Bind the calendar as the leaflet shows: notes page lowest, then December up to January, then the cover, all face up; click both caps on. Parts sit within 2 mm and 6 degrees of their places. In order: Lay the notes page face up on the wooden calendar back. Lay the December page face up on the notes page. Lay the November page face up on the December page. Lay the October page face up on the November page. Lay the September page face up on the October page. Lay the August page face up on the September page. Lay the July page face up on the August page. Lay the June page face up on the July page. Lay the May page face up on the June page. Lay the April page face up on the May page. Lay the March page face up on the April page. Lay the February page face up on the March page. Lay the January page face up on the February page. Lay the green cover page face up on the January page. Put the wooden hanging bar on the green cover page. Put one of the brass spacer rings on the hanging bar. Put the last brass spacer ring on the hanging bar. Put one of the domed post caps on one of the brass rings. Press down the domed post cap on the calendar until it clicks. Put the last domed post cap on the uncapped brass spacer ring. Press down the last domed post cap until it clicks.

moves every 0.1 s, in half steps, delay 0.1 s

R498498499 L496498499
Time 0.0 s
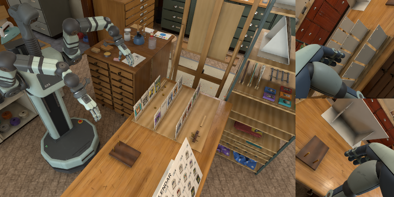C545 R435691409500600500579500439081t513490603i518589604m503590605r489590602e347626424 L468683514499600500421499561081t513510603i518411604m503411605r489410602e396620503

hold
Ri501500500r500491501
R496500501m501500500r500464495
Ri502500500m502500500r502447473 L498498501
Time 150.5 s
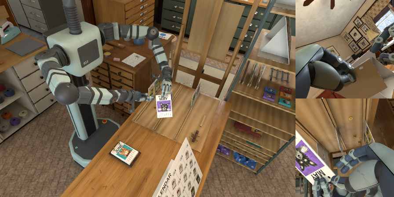C545 R513694444599500512492576564014t513526605i520553605m505553605r492534555e421636387 L530695448483562423491576564000t512467604i520458605m504457605r492464548e511645546

Lt503484494r500499499
L496498499
hold
R500500500503502497500
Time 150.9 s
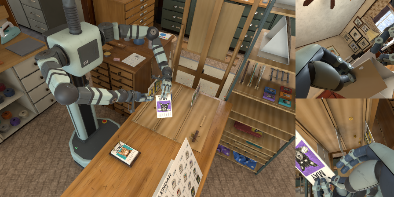C545 R513695444599500512492576564014t513526605i520553605m505553605r492534555e421636387 L529695447483562423491576564000t512467604i520458605m504457605r492464547e511645546

R506504502508504492500
R514506502511506490500
R520504503509506490500
R522502504506504491500
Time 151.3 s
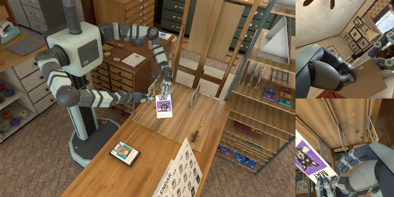C545 R516695444599494509498573568014t513526605i520553605m505553605r492534555e421640387 L529695447484562424491576564000t512467604i520458605m504457605r492463547e511645546

R520500503
R512498503
R504496501
hold
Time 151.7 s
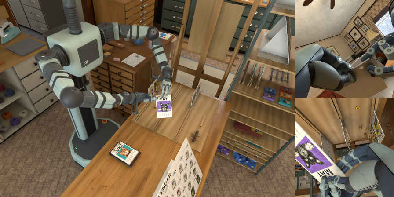C545 R520696445599491508501572570014t513526605i520553605m505553605r492534555e424643388 L529695447483562423491576564000t512467604i520458605m504457605r492463547e511645546

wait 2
Rt500505500i500497500m500496500
Rt500506500i500495500m500495500
Rt500506500m500494500
Rt500506500i500495500m500494500
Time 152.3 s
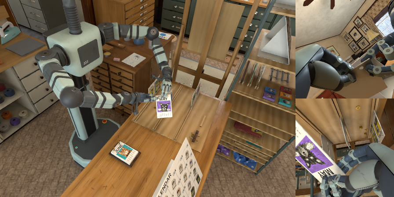C545 R520695445599491508501572570008t513530605i520551605m505550606r492534555e424643388 L529695447484562423491576564000t512467604i520458605m504457605r492463547e511645546

Rt500506500i500495500m500494500 Lm501505498
Ri500495500m500500499
Rt500503499i500497500m500497499
Rt501511496i499496498m499494497r500500499
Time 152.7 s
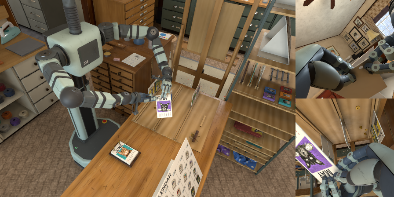C545 R520696445599491508501572570000t513534606i520546606m505546606r492534555e424643388 L529695447484562423491576564000t513467604i520458606m506457605r492463547e511645546

Rt501518492i498493496m499490495r500500497
Rt502522490i498491495m499489494
Rt502520491
Rr500497499
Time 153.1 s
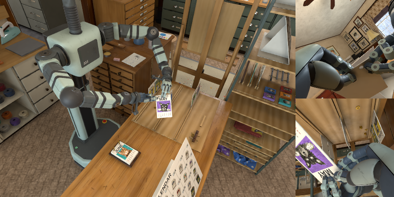C545 R520696445599491508501572570000t513536605i520546605m505546606r492534553e424643388 L529695447484562423491576564000t513467604i520458606m506457605r492463547e511645546

Ri497491496
hold
Rr500498501
hold
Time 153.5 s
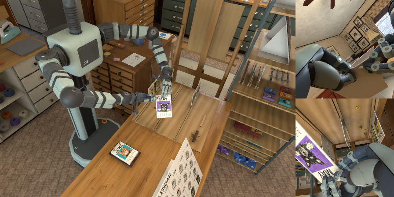C545 R520696445599491508501572570000t513536605i520546605m505545606r492531552e424643388 L529695447484562423491576564000t513467604i520458606m506457605r492463547e511645546

Rr500498502
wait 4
R495500497 L494500498t501492497i499505498m499503498
R493502494 L493502496t500501500i500499500m500501500
R489504493 L489504493m500499500
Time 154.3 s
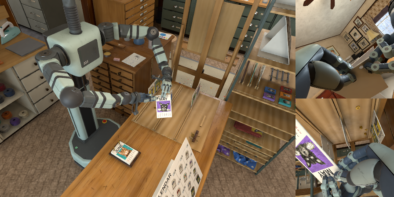C545 R520696444599491508501572570000t513536605i519546605m505545606r492528554e423643388 L529695447484562423491576564000t513467604i520458606m506457605r492463547e511645546

R490504491 L490502491
R490504491 L490502491t500501500i499500500m500499500
R490506491 L491502496i499499500m500498500
R488512484500498500500 L494494509t500505500i499495500m500495500
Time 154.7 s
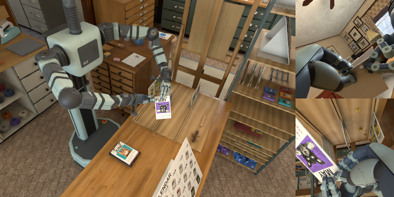C545 R518697443599491508501572570000t513536605i519546605m505545606r492528554e422644387 L528696446484562423491576564001t513469604i520456606m506455605r492463547e511646545

R482518475498496499500 L498484524502498501500t500508500i500487500m500491500r500501504
R465528452488488497500 L498482541507490504500t500511500i501486500m500489500
R449536435481478493500 L491486549513484507500t500511500i500488499m500489500r500501504
R439540426477474492500 L486494552514480510500t500509500i500493499m499491500r500501504e486472562
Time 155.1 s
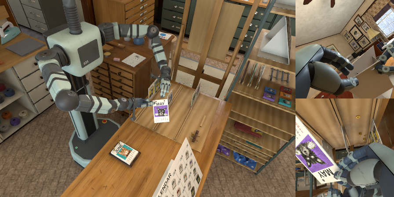C545 R515701437599491512498574567000t513536605i519546605m505545606r492528554e418645385 L528694450485564424488575565018t513476604i520445606m506447605r492464550e510642550

R439540426475472491500 L483498549516478510500t500504500r500501504
R441538427475472491500 L483502547518476511500t500501500r500501504
R443538427475472491500 L485502548517476513500
R441540427475472493500 L487502548517476513500
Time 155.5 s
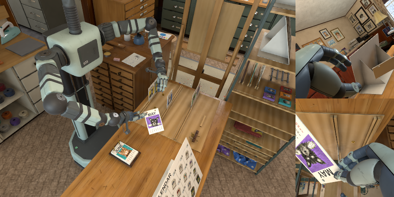C545 R502710422594489533491585552000t513536605i519546605m505545606r492528554e409645380 L525694461492571430472565570033t513484604i520438605m505438605r492466554e506636563

R442540429475472493500 L485500548518478511500
R442538429475472491500 L485500548516478510500
R442538429473472491500 L485502548516478510500
R441538427473472493500 L487506550518478511500
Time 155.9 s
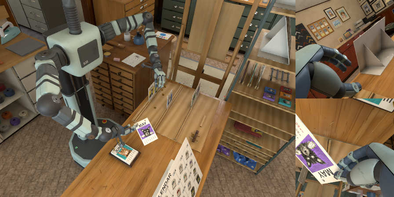C545 R490718407584492554487594533000t513536605i519546605m505545606r492528554e404645378 L522695471496579438454553571033t513484604i520438605m505438605r492466556e500633575

R443538427475472493500 L484508552517476513500
R442538429475472491500 L484518554517476513500
R442538431475472491500 L483528556518478511500
R443536431475472493500 L485532558516478510500
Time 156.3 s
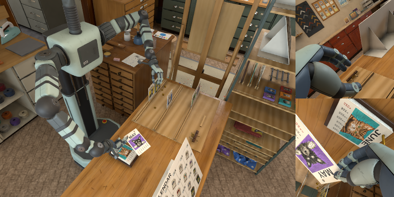C545 R477727391571500571488599512000t513536605i519546605m505545605r492528554e402648377 L520698482499586448438540568033t513484604i520438605m505438605r492466556e492635586

R445536432475472493500 L485534558516478510500
R447540434475472491500 L482534559518476511500
R451544442477476492500 L482534559518476511500e451560529
R466542462487486495500 L484534560517478513500
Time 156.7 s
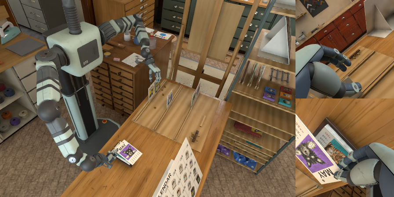C545 R465736377555511583493599491000t513536605i519546605m505545605r492528554e402656378 L517705495500591459425527560033t513484604i520438605m505438605r492466556e481648596

R485534486494494498500 L485538558517478513500
R496518499 L487542548514482510500
L490550539511486507500
R499500502500502500500 L494544523507492504500
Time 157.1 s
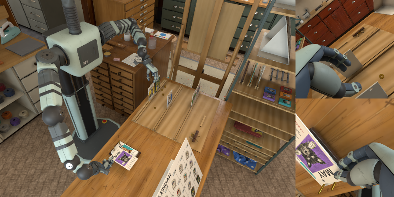C545 R461743372549515586496599484000t513536605i519546605m505545605r492528554e401666381 L514714507497595469414514550033t513484604i520438605m505438605r492466556e472656600

L495534511504496501500
L498518501
hold
hold
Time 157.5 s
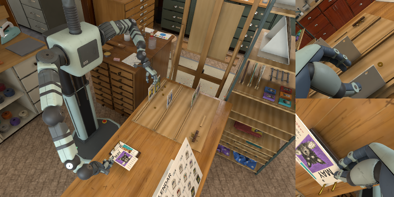C545 R461744372549515586496599485000t513536605i519546605m505545605r492528554e401666381 L513721510497596472412511547033t513484604i520438605m505438605r492466556e472656600

hold
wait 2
R499496502
hold
hold
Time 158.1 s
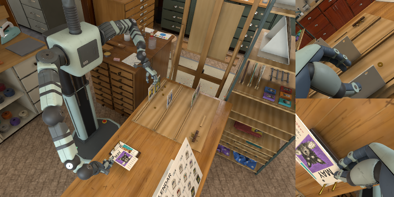C545 R461743372550515585496599485000t513536605i519546605m505545605r492528554e401666381 L513721509497596472412511547033t513484604i520438605m505438605r492466556e472656600

R499498504
hold
hold
R498496514501500496500 L502510501500502500500t500496500i500503500m500504500
R497492528502500494500 L504520501t500494500i500504500m500505500e515496491
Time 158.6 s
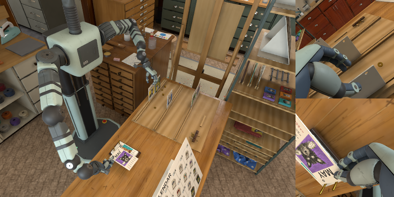C545 R461743372550515585496599485000t513536605i519546605m505545605r492528554e401665381 L513721509497596472412511547033t513484604i520438605m505438605r492466556e472656600

R499490537502500494500 L504526501i500504500m500505500e515500489
R499490543504500493500 L502530501t500495500i500504500m500505500
R497494545 L501526502t500496500i500504500m500505500
R493498544 L501518502t500496500i500504500m500505500
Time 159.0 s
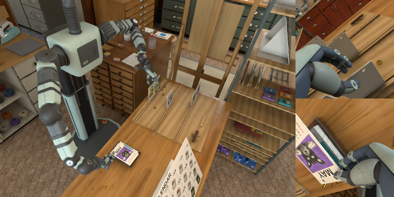C545 R461742379550511586501599486000t513536605i519546605m505545605r492528554e401659379 L514727509496596472413510547022t513478604i520443605m505444605r492466556e475656599

R493498535 L498508501t500496500i500504500m500506500
R494500523 Lt500496500i500504500m500506500
R497502512 Lt500496500i500504500m500506500
R499506504 Lt500496500i500504500m500506500
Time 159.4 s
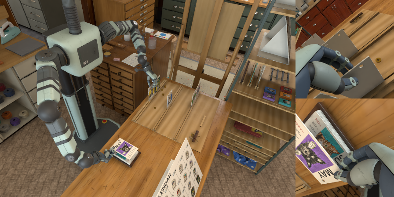C545 R460742386550511586501599487000t513536605i519546605m505545605r492528554e401655378 L514729509497596472413511548011t513473605i520448605m505451606r492466556e474659598

Lt500495500i500504500m500506499
R498504501 Lt500495500i500504500
R498504501 Lt500495500i500505500m500501500
R498506501 Lt500500499i500505500
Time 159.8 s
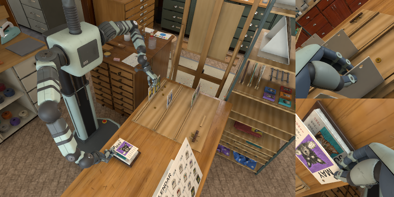C545 R461743387550511586501599487000t513536605i519546605m505545605r492528554e402656378 L514729509497596472413511548002t513469605i520453605m505456606r492466556e474659598

R498508501 Lt500498499i500503500m500502499
R498510501 Lt500492497i499502498m500505497r500500499
R498510501 Lt501485495i499503498m500507496r500500497
R499510502 Lt502482493i499505497m499508495
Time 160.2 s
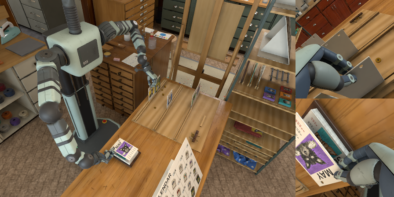C545 R460745387550511586501599487000t513536605i519546605m505545605r492528554e402658379 L514729509497596472413511548000t513468605i520456605m505456606r492466555e474659598

R498512501 Lt502484494i499505498
R499510502 Lr500500498
Lm500509496r500500498
Lr500500498
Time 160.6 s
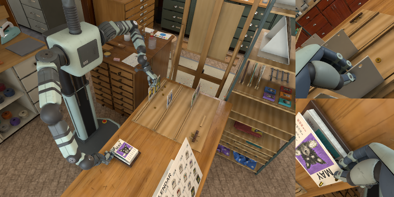C545 R460747387550511586501599487000t513536605i519547605m505545605r492528554e402661380 L514729509497596472413511548000t513466604i520456605m504456605r492466552e474659598

R498498501
Lr500500498
hold
hold
Lm498509495r500499498
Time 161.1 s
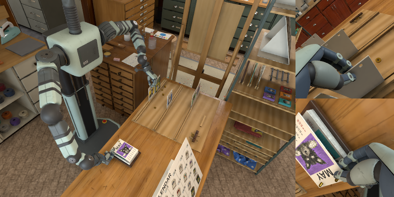C545 R460748387550511586501599487000t513536605i519547605m505545605r492528554e402661380 L514729509497596472413511548000t513466604i520456605m506456606r492466549e474659598

hold
hold
Rt501510496i499495498m500495497 L497486503
Rt499500500i500499500m500499500 L497472505r500499499
Rt500499500i500501500m500501500 L496456501
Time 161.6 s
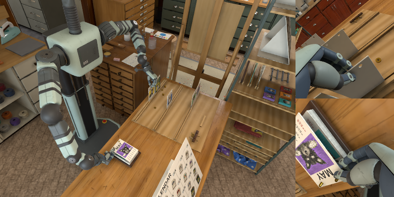C545 R460748387550511586501599487000t513536605i519547605m505545605r492528554e402661380 L514728509497596472413511547000t513466604i520456605m505456606r492465547e475657598

L497442497
R499496502t500500499i500501500m500501500 L505426497
R498494501t500499500i500501500m500502500 L511418497
R499494498t500495500i500505500m500506500 L514414493
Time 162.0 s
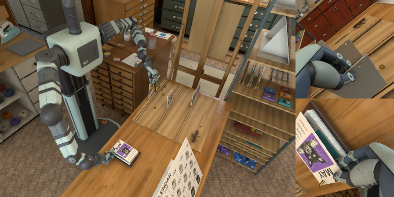C545 R460747387550511586501599487000t513534605i520548605m505546606r492528554e402661380 L515717509497596472413511547000t513466604i520455605m505457605r492464547e474654600

R498494493t499491499i500508499m500508499r500503501 L515414489
R497494487t500493500i500506500m500505500r500504501 L516416488500502500500
R497492481t500496500r500504501 L515422481496506499500
R495486472 L510450470491514494500
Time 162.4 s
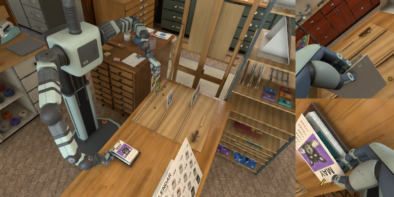C545 R460746385550511586501599487014t513527604i520555605m505553605r492531555e401660380 L518699507497596472413511548000t513466604i520455605m505457605r492464547e478648598

R499478473i500499500 L509478457486520490500
R515468504508510502500i500498500r500501500 L506496452484522490500
R535460540515520506500i500497500 L506502452484522490500
R542454561520524509500 L506502454483522487500
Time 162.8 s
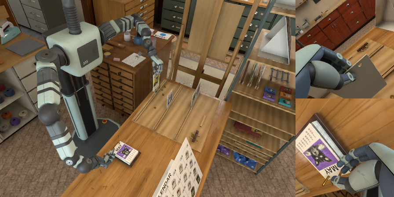C545 R462742381553509585500599489016t513526605i520555605m505553606r492533555e400659379 L521692498498593464420520557000t513466604i520455605m505457605r492464547e481645596

R546450568520526511500 L508502454483522487500
R546450570522526512500 L506502454483522487500
R546450568522526510500 L506502452482522489500
R547450566520526509500 L506504452482522489500
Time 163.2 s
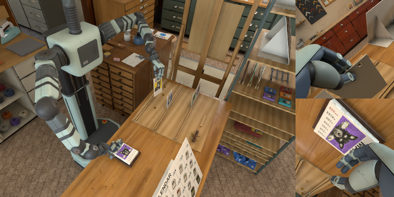C545 R472732395567502574492600505015t513526605i520553605m505553606r492534555e401648377 L523693487499589454433534566000t513466604i520455605m505457605r492464547e487640592

R548450568520526509500e514470504 L507502450482524489500
R548450570522528510500 L504502452482524489500
R546450568522528510500 L506502452483522487500
R546448568520526509500 L506502452483522487500t501486494i498507497
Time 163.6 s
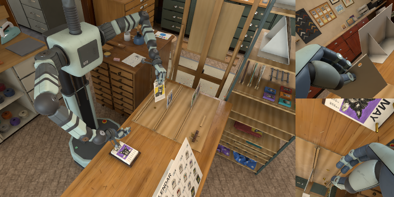C545 R483721409581497559487597523015t513526605i520553605m505553606r492534555e403641377 L525694476497582444448547571000t513466604i520455605m505457605r492464547e495635582

R546450568520526509500 L504500452482522489500
R546450568522526510500 L505500450482522489500
R548448568522526510500 L505502450482522489500
R548448568520526511500 L507502450482522489500
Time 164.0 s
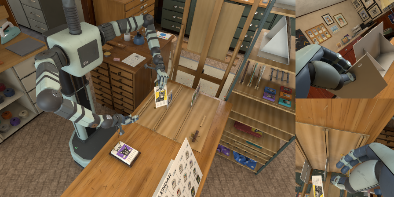C545 R494711423591495541487590540015t513526605i520553605m505553606r492534555e407638379 L526694466493575434464559572000t513466604i519455605m505457605r492464547e503636570

R546450568520526511500 L506502452482522489500
R548448568520528509500 L506502452483522487500
R549450566520526509500 L504502452485522488500
R548462552515518506500 L503502457486518490500
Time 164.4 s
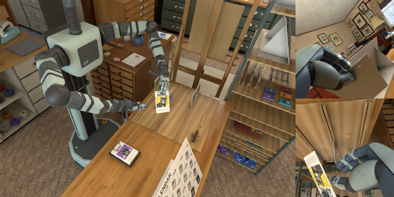C545 R504700436598498522489582556015t513526605i520553605m505553606r492534555e415635383 L528695455488567427481571568000t513466604i519455605m505457605r492464547e508642557

R543478532509512504500 L502500469489514493500
R523490514 L500500484
hold
R496498499 L496498501498500499500t500486495
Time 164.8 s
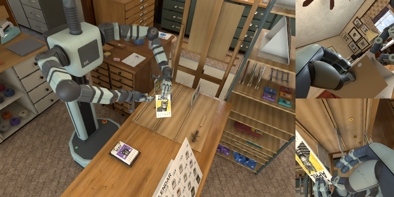C545 R514695444599500512492577563015t513526605i520553605m505553606r492534555e422633388 L529695448483562424492576564000t513466604i519455605m505457605r492464547e510647548

L496496501
hold
hold
hold
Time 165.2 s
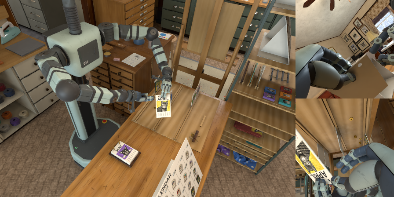C545 R513695444599500512492577563015t513526605i520553605m505553606r492534555e422633388 L529695448483562423492577563000t513466604i519455605m505457605r492464547e510648548

R496500499 L496498499
hold
R497500497 L496498499
hold
hold
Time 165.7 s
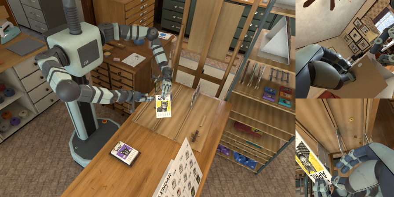C545 R513695444599500512492577563015t513526605i520553605m505553606r492534555e422633388 L529695447483562423492577563000t513466604i519455605m505457605r492464547e510648548

hold
R501494498507498504500
R507490496514494508500
R516490494516492508500
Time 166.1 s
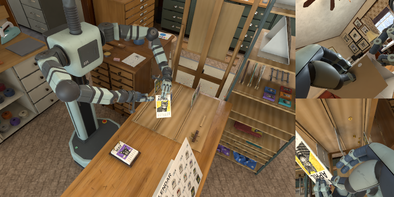C545 R514695444599502514490575566015t513526605i520553605m505553606r492534555e422633388 L529695447483562423492577563000t513466604i519455605m505457605r492464547e510648548

R520494495514492508500
R519496499509496504500
R516498502
R509498504
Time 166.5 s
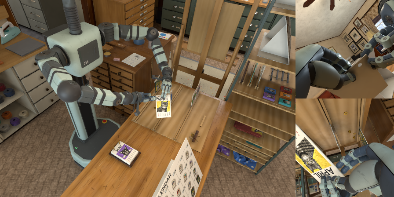C545 R519694443598505518484568572015t513526605i520553605m505553606r492534555e423634389 L529695447483562423492577563000t513466604i519455605m505457605r492464547e510648548

R501498502
hold
L496498499
Rt500502500i500498500m500498500
Rt500505500i500495500m500495500
Ri500495500m500494500
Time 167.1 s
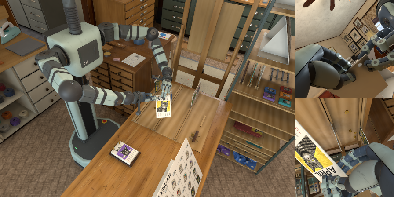C545 R520694443598505518484568571014t513526605i520552605m505553606r492534555e424635389 L529695447483562423492577563000t513466604i519455605m505457605r492464547e510648548

Rt500505500i500494500m500494500
Rt500505500i500494500m500494500
Rt500505500i500494500m500499500
Rm500499499
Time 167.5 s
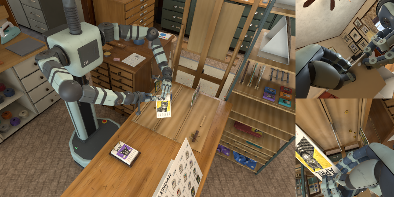C545 R520694443598505518484568571002t513532605i520546606m505546606r492534555e424635389 L529695447483562423492577563000t513466604i519455605m505457605r492464547e510648548

Rt500507497i499496498m500495497r500500499
Rt501514493i498493496m499491495r500500498
Rt502519491i497490495m499489495r500500497
hold
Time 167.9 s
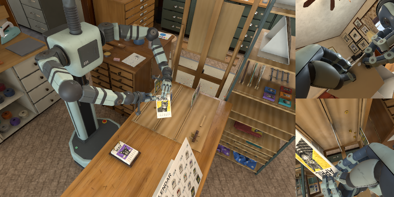C545 R520694443598505518484568571000t513534604i520544606m505545605r492534554e424635389 L529695447483562423492577563000t513466604i519455605m505457605r492464547e510648548

Rr500497499
Rm500491495
hold
Rr500498501
